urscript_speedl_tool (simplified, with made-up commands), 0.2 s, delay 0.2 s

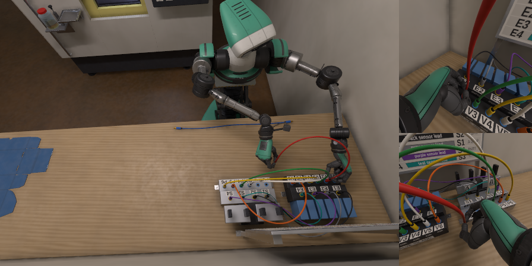R 317 889 271, 53 77 -36, -55 0 -83, 0, tips 18 37 107, 20 53 108, 7 46 62, -10 43 55, -22 42 51. L 570 917 199, -48 71 -53, -74 0 67, 0, tips 17 -38 106, 19 -53 108, 6 -45 62, -10 -44 55, -22 -42 51. Base. Camera 1003, -4 89 45, 100 5 0

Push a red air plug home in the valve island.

right: speedl(in_tool([0.000, 0.000, 0.000, 0.00, 0.00, 0.00]), a=5)
right: rq_move(255)
right: set_thumb([0.000, 0.000, 0.000])
right: set_index([0.000, 0.000, 0.000])
right: set_middle([0.000, 0.000, 0.000])
right: set_ring([0.000, 0.000, 0.000])
right: set_little([0.000, 0.000, 0.000])
left: speedl(in_tool([-0.013, -0.016, 0.014, 0.00, 0.00, 0.00]), a=5)
left: rq_move(255)
left: set_thumb([0.000, 0.000, 0.000])
left: set_index([0.000, 0.000, 0.000])
left: set_middle([0.000, 0.000, 0.000])
left: set_ring([0.000, 0.000, 0.000])
left: set_little([0.000, 0.000, 0.000])
set_base([0.000, 0.000, 0.00])
